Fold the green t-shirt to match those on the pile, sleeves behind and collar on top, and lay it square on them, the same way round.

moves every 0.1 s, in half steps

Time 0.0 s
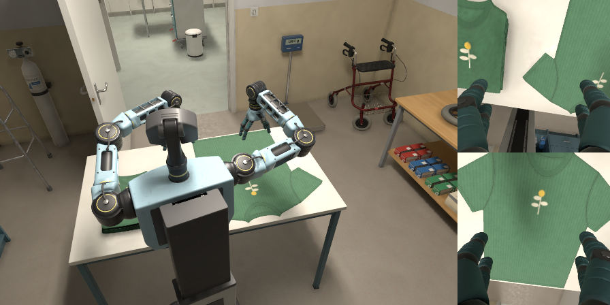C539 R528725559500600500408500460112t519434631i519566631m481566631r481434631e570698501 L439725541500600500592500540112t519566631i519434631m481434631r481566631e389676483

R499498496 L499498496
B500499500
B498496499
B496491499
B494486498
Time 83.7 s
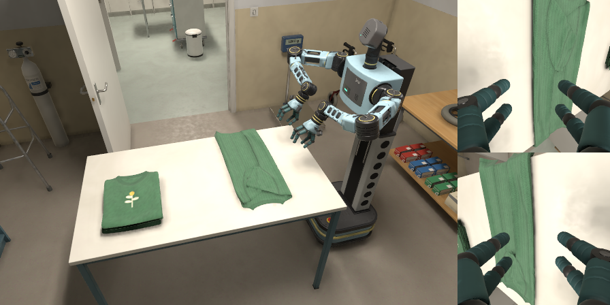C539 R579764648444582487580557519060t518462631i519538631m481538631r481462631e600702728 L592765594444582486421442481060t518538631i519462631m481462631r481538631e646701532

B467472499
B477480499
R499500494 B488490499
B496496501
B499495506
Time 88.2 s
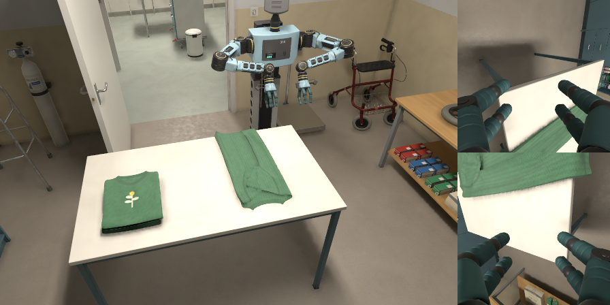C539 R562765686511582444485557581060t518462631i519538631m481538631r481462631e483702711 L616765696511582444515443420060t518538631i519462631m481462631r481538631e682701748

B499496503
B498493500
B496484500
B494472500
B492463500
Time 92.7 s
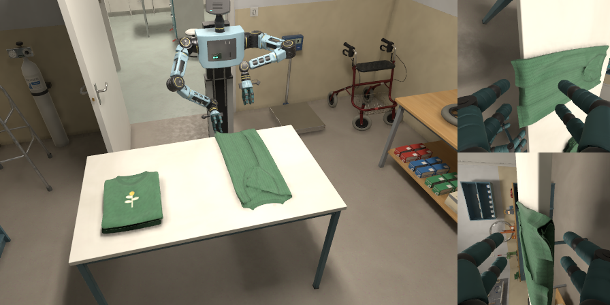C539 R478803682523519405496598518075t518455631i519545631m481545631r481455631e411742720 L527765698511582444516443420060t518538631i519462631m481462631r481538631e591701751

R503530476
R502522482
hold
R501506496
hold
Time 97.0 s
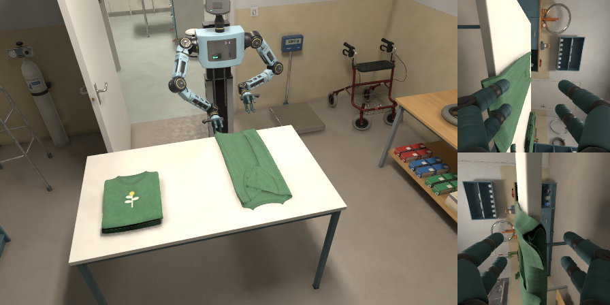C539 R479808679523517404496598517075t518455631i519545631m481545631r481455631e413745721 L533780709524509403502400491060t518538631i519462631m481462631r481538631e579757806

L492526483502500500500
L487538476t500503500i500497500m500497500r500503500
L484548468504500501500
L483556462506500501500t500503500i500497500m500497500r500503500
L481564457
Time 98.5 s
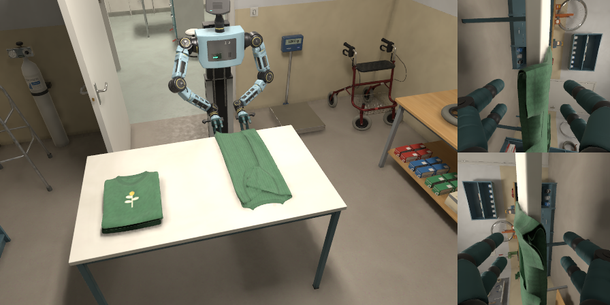C539 R479808679523517404496598517075t518455631i519545631m481545631r481455631e412745721 L525808690524517404504401484074t518545631i519455631m481455631r481545631e561766791

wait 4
L502498502
hold
hold
hold
R507500491 L505500491
R513500477 L511500477
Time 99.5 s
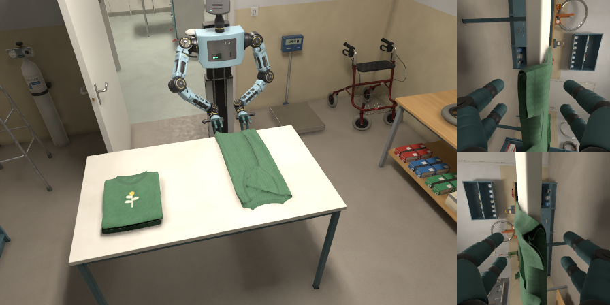C539 R479808678523517404496598517075t518455631i519545631m481545631r481455631e413745721 L525808690524517404504401484074t518545631i519455631m481455631r481545631e562766791

R517500464 L515502464
R516502454 L516502454
R514500449 L514500449
R513496449 L514498449
R511492457 L511492457
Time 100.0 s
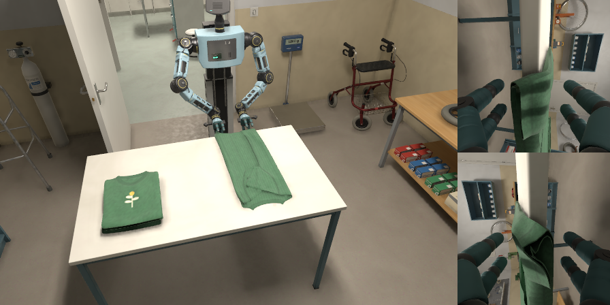C539 R482808669523517404496599517075t518455631i519545631m481545631r481455631e416744720 L528808680524517404504401484074t518545631i519455631m481455631r481545631e560766785

R508490469t500501500i500499500m500499500r500501500 L508490467t500499500i500501500m500501500r500499500
R504490484t500505500i500493500m500493500r500507500 L504488484t500495500i500506500m500506500r500494500
R501490496i500496500m500496500r500504500 L500490498t500496500i500504500m500504500r500496500
R497490508t500507500i500490500m500490500r500510500 L497490510t500493500i500510500m500510500r500491500
R496488516t500503500i500497500m500497500r500503500 L496490518t500497500i500503500m500503500r500497500
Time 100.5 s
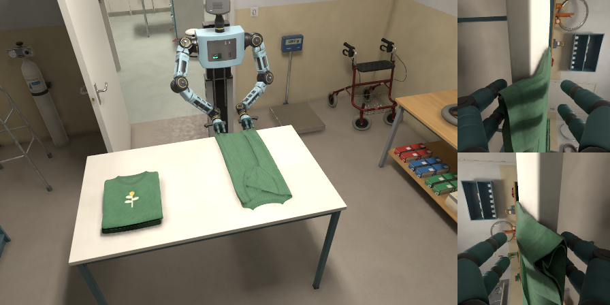C539 R483807665523517404496598517065t518460631i519540631m481540631r481460631e416743719 L529806677524517404504401484065t518541631i519460631m481460631r481540631e560766784

R495486522t500505500i500492500m500492500r500508500 L495486520t500494500i500508500m500507500r500493500
R495484522t500503500i500499500m500499500r500501500 L495484520t500497500i500502500m500502500r500498500
R496482518t500504500i500494500m500494500r500506500 L496482516t500496500i500507499m500507499r500494499
R496480514t500506500i500489499m500489499r500509499 L498480514t500494500i500510499m500510499r500491499
R499482510i500488499m500488499 L499484510t500494499i500511498m500511498r500490498
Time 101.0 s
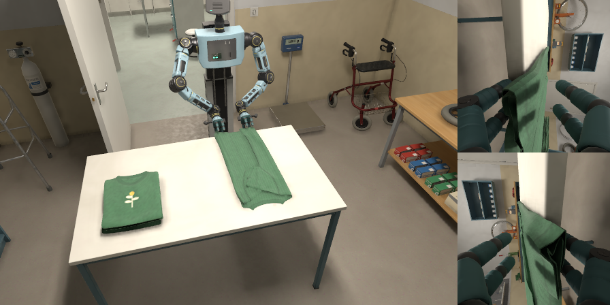C539 R482803669523518404496598517052t518466631i519534631m481534631r481468631e413742719 L528803680524517404504401484050t518534631i519468631m481468631r481533631e562766786

R499486506t500507499i500488498m500488498r500510498 L499486506t500492499i500511498m500511498r500489498
R500488502t500501500i500501500m500502500r500498500 L499488504t500499501i500498501m500498501r500502501
Ri500501501m500501501r500499501 Lt500501501i500498501m500498501r500502501
Rt500501500i500503501m500503501r500497501 Lt500500501i500496501
R500500502t500504501i500499501m500498501r500502501 L500500502i500500501
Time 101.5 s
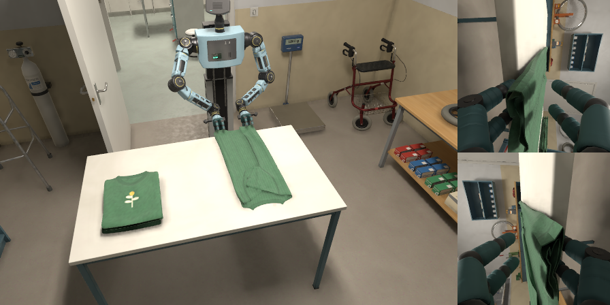C539 R482802669523518404496598517042t518470631i519528631m481528631r481472631e412741718 L528801681524517404504401484042t518530631i519472631m481472631r481528631e563765787

R500502502t500505500i500493499m500493499r500507499 L500502502t500495499i500507499m500507499r500493499
R500506502i500496500m500496500r500504500 L500506500t500495499i500504500m500504500r500496500
R500506502t500505499i500493499m500493499r500507499 L500506502t500498500m500502500r500498500
R499506504t500510497i500486496m500486496r500514496 L500506502t500492499i500511498m500510498r500490498
R499506504t500503499i500496499m500496499r500504499 L498506504t500496500i500503500m500503500r500497500
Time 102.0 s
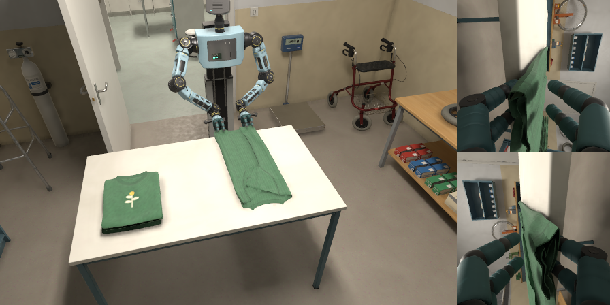C539 R482803669523517404496598517026t518478630i519520630m481520630r481480630e413741719 L528802681524517404504401484031t518524631i519478631m481477630r481523630e562766787

R499506504t500508498i500488496m500488496r500512496 L498506504t500495499i500507499m500508499r500492499
R500506502t500512496i500482493m500482493r500518493e508500497 L499506504t500489496i500517494m500517494r500483494
R500506502t500518493i500474488m500474487r500526488 L500506502t500497501i500503501m500502501r500497501
R500506502t500518493i500476487m500475487r500524487 L500508502t500499502m500499502
R499506504i500479488m500476487r500523487 L500506502t500501501i500500501m500500501r500500501
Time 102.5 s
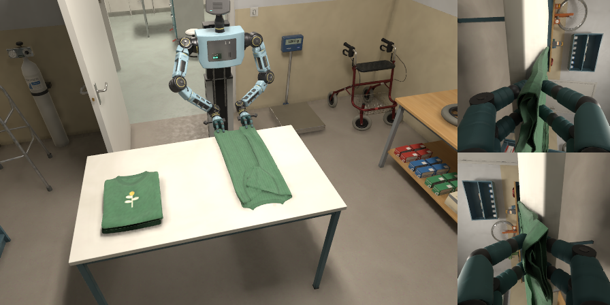C539 R482804670523517404496598517002t518488627i519506626m481509627r481492627e414742719 L528804681524517404504401484013t518516630i519488630m481486629r481513629e562766787

R499506504t500516493i500478487m500475485r500524486 L499506504t500488496i500517493m500518493r500483493
R499508504t500517492i500476486m500474484r500526485 L499506504t500479490i500530483m500531483r500470483
R499510504i500475485r500526484 L499510504t500479489i500530480m500531481r500470481
R499512504t501518491m500473483 L499512504t500481490i500527482r500471482
Ri500475484r500527483
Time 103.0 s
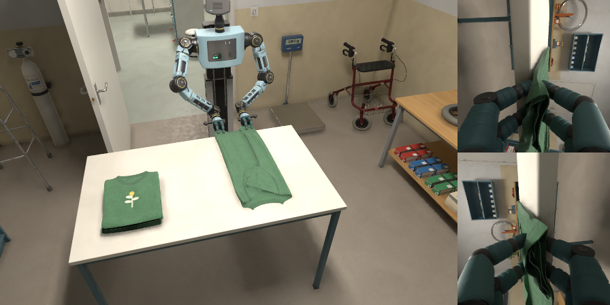C539 R482806670523517404496598517002t518488628i519506627m481508628r481492628e415743719 L528806681524517404504401484001t518511629i519494628m481492628r481509628e561766787

hold
Lm500529481
Rt500519491 Lr500470481
Rm500472482
hold
R498502502 Lt500480490i500528482
Ri500474483
Rr500528482
Lm500529480
Lt500480489
Le514492482
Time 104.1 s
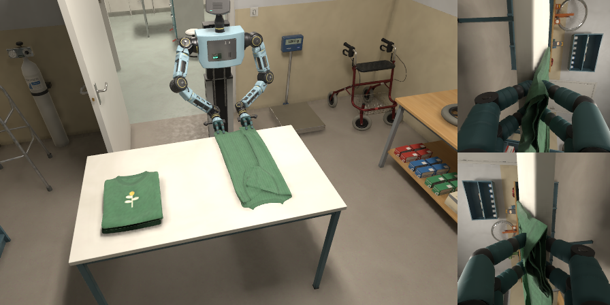C539 R482806670524517404496599517002t518489628i519507627m481508628r481491628e415743720 L528806681524516404504401484001t518511629i519494628m481492629r481509629e561766787

L498500502e532478456
Le543466431
Le545456417
Le537452412
Le527448411
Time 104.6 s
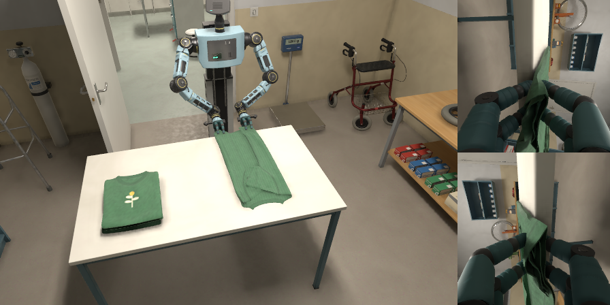C539 R482806670524517404496599517002t518489628i519507627m481508628r481491628e415743720 L527806682523516404504401484001t519511629i519494628m481492629r481509629e568760774

L504502501e518444409
Le507442410
Le495438411
Le485436411
Le473436414
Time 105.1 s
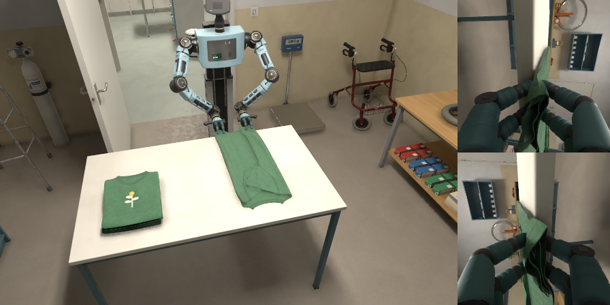C539 R482806670524517404496599517002t518489628i519507627m481508628r481491628e415743720 L528807682523516404504401484001t518511629i519494628m481492629r481509629e569748756

R500500502 L502498500e473442430
R500494502502500500500 L502492502504500501500e482454451
R499488506504500501500 L501486506506500501500e496466471
R499480510506500503500 L501480510508498501500
R498472514508500503500 L500474512510498501500
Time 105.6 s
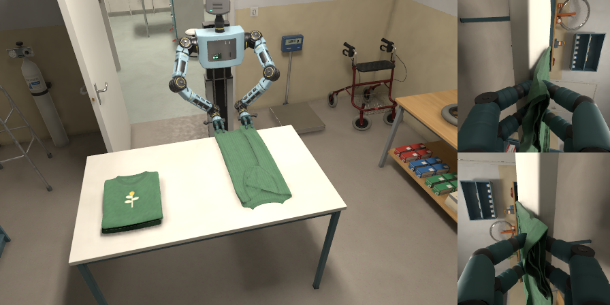C539 R482805671523519405495598519002t518489628i519507627m481508628r481492628e414742719 L528805682523519405505402481001t519511629i519494628m481492629r481509629e566739746

R498464516510500503500 L500466516512500502500
R498458518514500504500 L498458518512500503500
R499452520514500504500 L497452520514500504500
R499448522516500504500 L497448522516500504500
R497444524518500504500 L499444524518500504500
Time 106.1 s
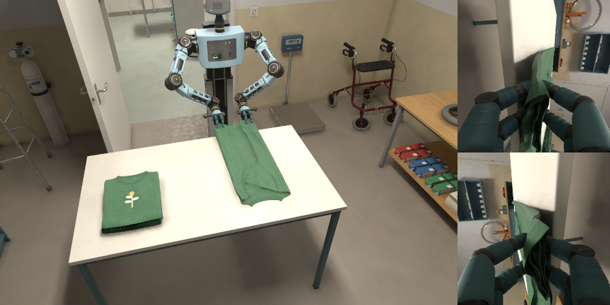C539 R482796675523529407493596529002t518489628i519507627m481508628r481492628e408737717 L528796686523530407507404471001t519511629i519494628m481492629r481508629e573732745

R497442524520500505500 L499440524520500505500
R495438526522500505500 L497438524522500505500
R495436526524500505500e471454486 L495438526524500505500e532450500
R493436527526500505500 L493436527525500507500e528448500
R494436528528500506500 L492436529525500507500i500528481e530450504
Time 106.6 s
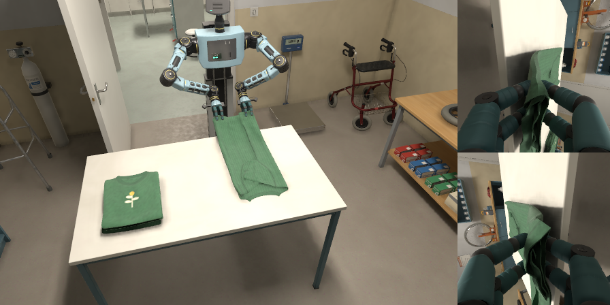C539 R480784680522545413490589544002t518489628i519507628m481508628r481492628e401728714 L527784691521545413511411456001t519511629i519494628m481492629r481508629e581723746

R494436530527500507500 L492434529527500507500
R494434530529500508500 L492434529530500506500
R492434529529500508500 L492434529530500506500
R492434529529500508500 L493434527529500508500
R493434527529502508500i500473482 L493434527529500508500
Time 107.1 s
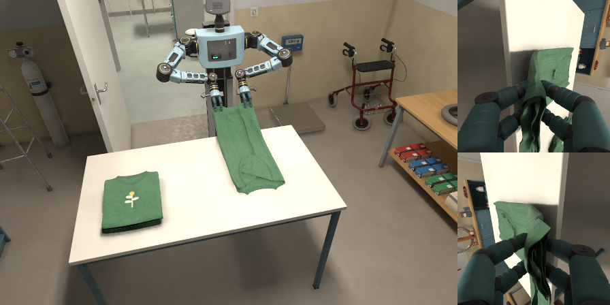C539 R479771686519563425485578561002t518489628i519507628m481508628r481492628e396719713 L525771697518563425515422439001t519511629i519494628m481492629r481508629e587713747

R494434528529500508500r500528482 L493434525529498508500
R495432526529500508500 L495432526529498508500
R495432524529500508500m500471481 L495432524529500508500
R495434522529500508500 L495434522530500506500
R495436522529500508500t500519491 L495434522528500506500
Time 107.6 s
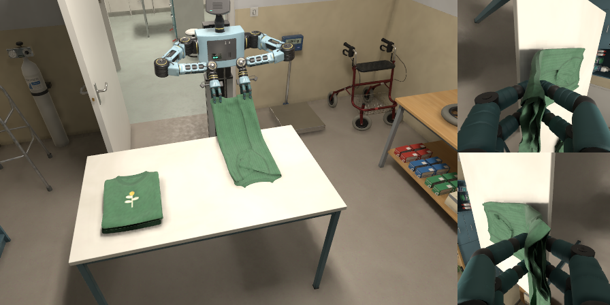C539 R478758691515578439481562576002t518490628i519508628m481508629r481492628e394710712 L524758702515578439518438424001t519511629i519494629m481492629r481508629e590705750

R495436520527500507500 L495436520528500506500
R496440518525500507500 L496440518525500507500
R496442518524500505500i500472481 L494442517525500507500
R498446516524500505500t500518490i500471481 L496446516523500507500
R498450514522500505500 L496450514522500505500
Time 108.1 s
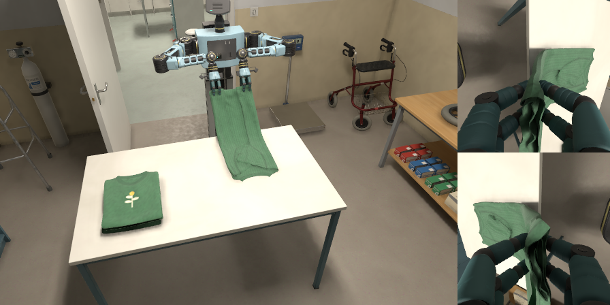C539 R477746694512588454479547586002t518490628i519508629m481508629r481493628e395704711 L523746706511588454521453414001t519511628i519494629m481492629r481508628e591698750

R498454512520500505500 L497456512518500504500
R497460510516500504500 L497460510516500504500t500481490
R499464510514500504500 L497466510514500504500e496478499
R499470510512500503500 L497470508512500503500
R499474508510500503500 L497476508510500501500
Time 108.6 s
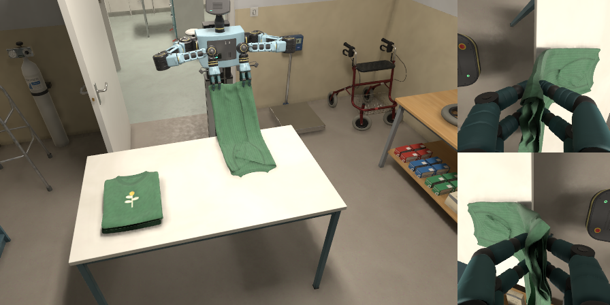C539 R477739696509593464478537590002t518490628i519508629m481509629r481493628e396700711 L523739707508593464522463410001t519510628i519494629m481492629r481508628e591694751

R497482506508502503500 L499480506508500501500
R498488504m500470480
hold
L500496502
hold
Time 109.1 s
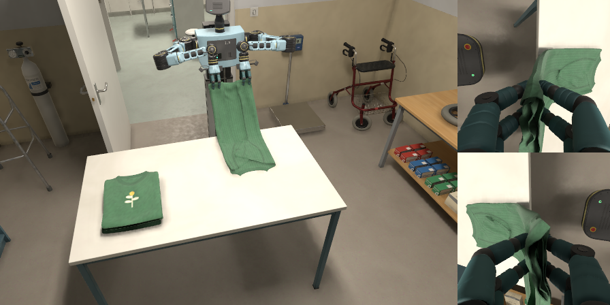C539 R476737697508594467478534591002t518490628i519508629m481509629r481493628e397699710 L523737708508594466522465409001t519510628i519494629m481492629r481508628e590693750

hold
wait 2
R499494504 L499494506
R499488508 L499488508
R498476514498500500500 L498478514498500500500
R496466518496500499500 L496468518496500499500
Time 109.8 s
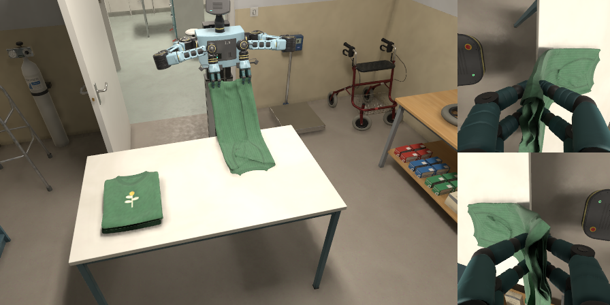C539 R476735698508594466478535591002t518490628i519508629m481509629r481493628e397698710 L523735709508594466522465409001t519510628i519494629m481492629r481508628e590692750

R495456524 L495456522
R493450525494500497500 L493450525494500499500
R493446527e499470504 L493446527494500497500
R493446527494500499500e499466504 L492446529494500497500
R494450528494500499500e499460506 L494448528
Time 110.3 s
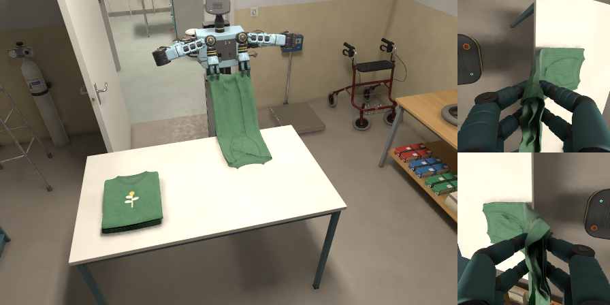C539 R475725702509592462479539590002t518490628i519508629m481509629r481493628e397693711 L521725714509592462522461410001t519510628i519494629m481492629r481508628e590687751

R495456526e497454510 L495454524496500499500
R495466520e495462509 L496464518496500499500
R496474514498500500500 L496476514
L497486508
hold
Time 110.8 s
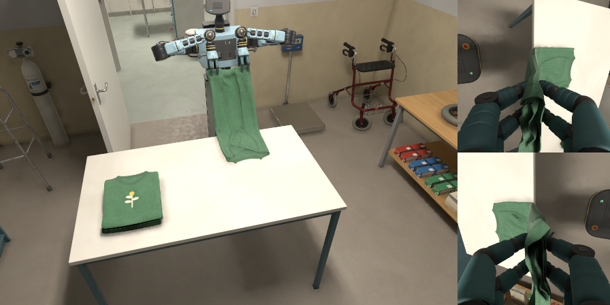C539 R474719705510591460479541589002t518490628i519508629m481509629r481493628e396686712 L521719716509591460521459411001t519510628i519494629m481492629r481508628e589684751

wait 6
R500498502
R500498500 L500500500
R502500496502500500500 L502500496
R503502490 L503502490502500500500
R504506482504500501500 L506504485504500501500
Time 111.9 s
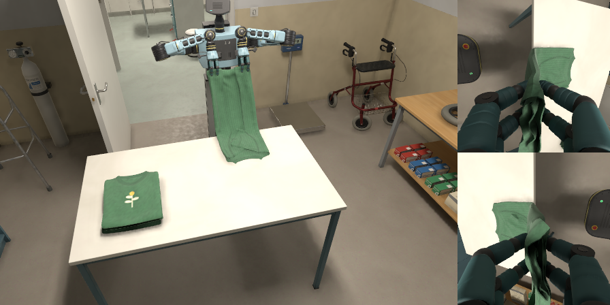C539 R475719704509592461479540589002t518490628i519508629m481509629r481493628e397686712 L521719716510591461521459411001t519510628i519494629m481492629r481508628e589684751

R505508476506500501500 L507508477506500501500
R508510469508500501500 L508510469508500501500
R509512463508500503500 L509514461508500503500
R512516455508500503500 L510516455508500503500
R512520451508500503500 L512520451508500503500
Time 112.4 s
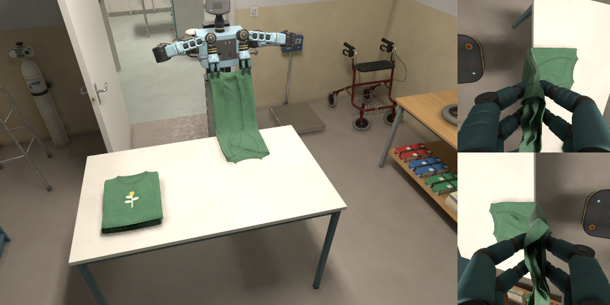C539 R476721698508594466478535591002t518490628i519508629m481509629r481493628e398688711 L522721709508594466522465409001t519510628i519494629m481492629r481508628e589686750

R513524447510500501500 L515524447510500501500
R513528445510500501500 L515528445510500501500
R514534441510500501500 L515534441510500503500
R516540440508500503500 L514540441510500503500
R516544438508500503500 L516546440508500503500
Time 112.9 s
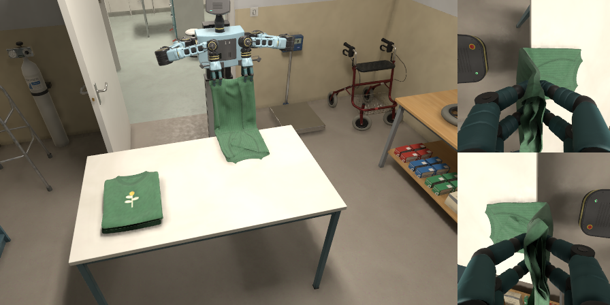C539 R479728686507596473477528593002t518491628i519508629m481509629r481493628e402692709 L525728697507596473522472407001t519510628i519494629m481491629r481508628e587690748

R516548440508500503500 L516548438508500501500i500529480e486516484
R514550437508500501500 L516550438508500503500
R514554439508500501500 L516552440506500501500
R514554439506500501500e532520490 L515554441506500503500
R515554441506500501500e535514490 L515552441506500501500
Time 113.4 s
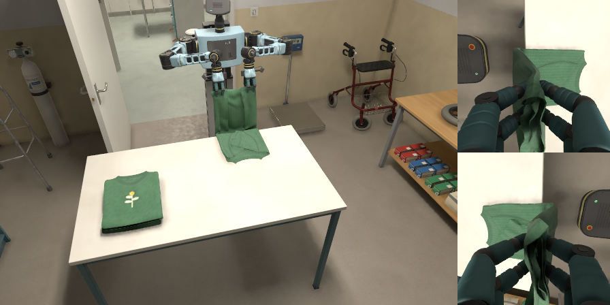C539 R482738673505598480477521595002t518491628i519508629m481509629r481493628e407697707 L529738684505598479523479405001t519510628i519493629m481491629r481508628e584694744

R515552445506500501500e533516492 L515552443506500503500m500531479
R513550447 L513550447504500501500
R513548449504500501500 L513550449504500501500
R512548453504500501500 L510548453504500501500
R510544457 L510544457
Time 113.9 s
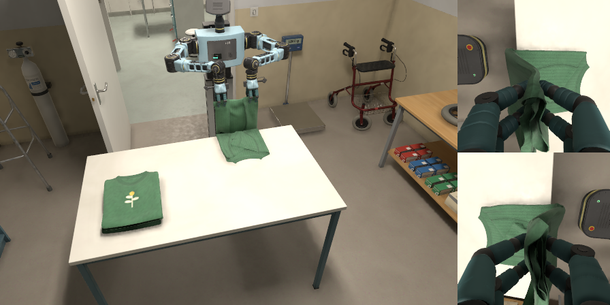C539 R485749661504599484477516596002t518491628i519508629m481509629r481493628e415701705 L531749672504599484523484404001t519510628i519493629m481491630r481508628e578699740

R509542463502500500500 L509540463502500502500
R508536467502500500500 L508536467
R507532473 L507532473502500500500
R507528477 L507528477
R504522482500500500500 L504522482
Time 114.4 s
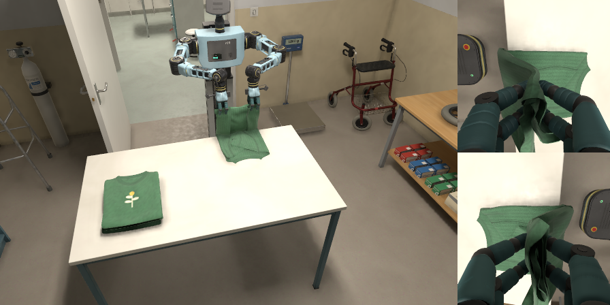C539 R487757654504599486477514596002t518491628i519508629m481509629r481493628e421704705 L533757665504599486523486404001t519510628i519493629m481491630r481508628e574703737

R502516486 L503518488
R501510492 L503510492
hold
hold
hold
hold
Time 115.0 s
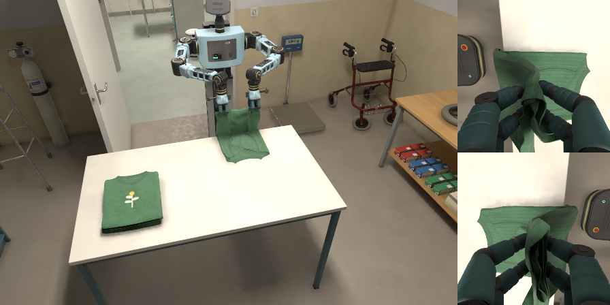C539 R487759652504599486477514596002t518491628i519508629m481509629r481493628e423705704 L534759663504599486523486404001t519510628i519493629m481491630r481508628e572704736

hold
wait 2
R499498506 L497500506 B501500500
R497498510 L497500510 B503500500
R496498514 L496500514 B505500501
R494500517 L496500516 B507500501
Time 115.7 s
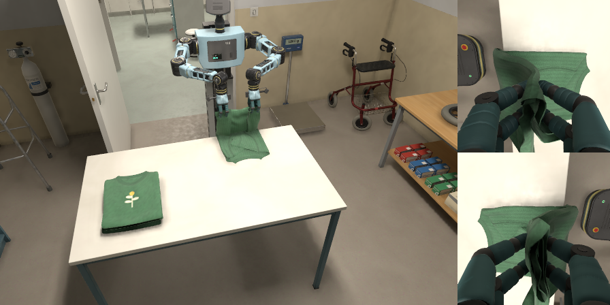C539 R488759652504599486476515596002t518491628i519508629m481509629r481493628e422705703 L534759663504599486523485404001t519510628i519493629m481491630r481508628e573704735

R493500521 L495498520 B509499501
R493500525502502500500 L493498523 B510499501
R490498529 L491498527502502500500 B511499502
R490498533 L490498531 B512500502
R490498535 L491498535 B513500502
